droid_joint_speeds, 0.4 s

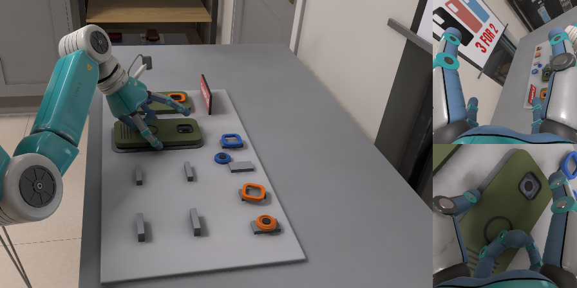R joints 37 5 -42 98 -2 -103 151, 488 -63 25, 55 -12 -83, -20 -98 1, 83, tips 0 -48 123, 73 0 123, 0 48 125, 17 0 79. L joints 36 50 7 105 -62 67 -121, 469 240 394, 29 -95 -7, -96 -29 4, 126, tips 0 73 123, 73 0 123, 0 -73 123, -73 0 123. Torso joints 461. Base. Camera 277 -808 511, 35 75 -55, 92 -39 6

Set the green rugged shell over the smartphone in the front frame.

[0.00, 0.00, 0.00, 0.00, 0.00, 0.00, 0.00, 0.22, 0.000, -0.054, 0.001, 0.000, 0.000, 0.000, 0.000, 0.059, 0.001, 0.000, 0.000, 0.000, 0.00, 0.00, 0.00, 0.00, 0.00, 0.00, 0.00, 0.00, 0.000, 0.000, 0.000, 0.000, 0.000, 0.000, 0.000, 0.000, 0.000, 0.000, 0.000, 0.000, 0.000, 0.000, 0.000, 0.000]
